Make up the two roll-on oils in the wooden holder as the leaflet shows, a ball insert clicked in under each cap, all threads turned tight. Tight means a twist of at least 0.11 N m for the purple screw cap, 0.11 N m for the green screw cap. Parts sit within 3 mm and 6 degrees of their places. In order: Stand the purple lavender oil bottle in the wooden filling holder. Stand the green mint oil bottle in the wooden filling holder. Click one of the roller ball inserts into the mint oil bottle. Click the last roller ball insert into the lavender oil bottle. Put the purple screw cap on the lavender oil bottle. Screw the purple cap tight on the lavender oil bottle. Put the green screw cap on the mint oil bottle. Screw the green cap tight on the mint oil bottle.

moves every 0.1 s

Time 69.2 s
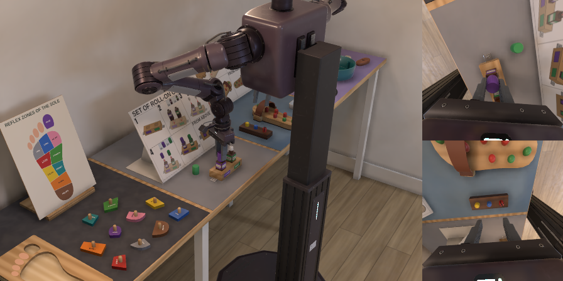C531 R546767781485597479582500443046e619664811 L503783696500600500454500589026e441685664

L500501498500549500500
L499501498500547500500
L499501498499538500500
L499501498499527500500
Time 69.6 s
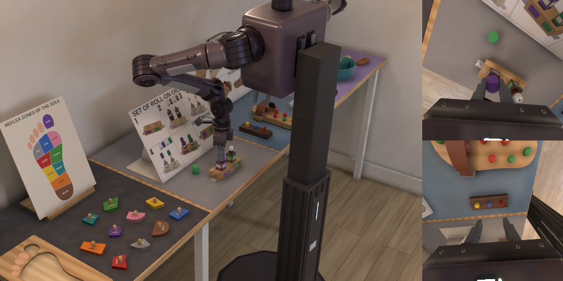C531 R546767781485597479582500443046e619664811 L503783696500600500521500598026e440681669

L499501498500515500500
hold
hold
L500501498499500501510
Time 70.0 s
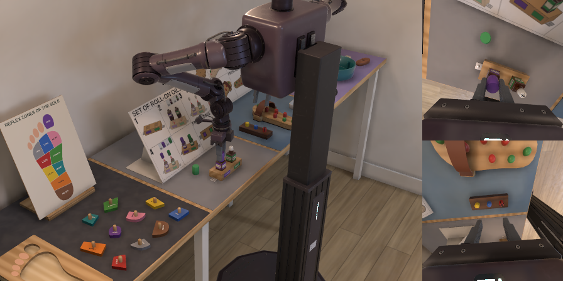C531 R546767781485597479582500443046e619664811 L503783696500600501534499594026e440680670

L500501498499500501509
hold
L499501498500499500500
hold
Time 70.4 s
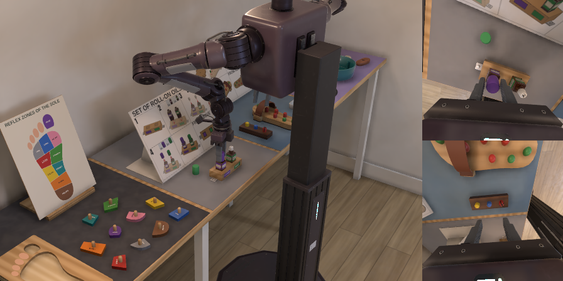C531 R546767781485597479582500443046e619664811 L503783696500600500534500594034e440680670

hold
L501499500500498500500
L501499500500489500500
L501499499500478500500
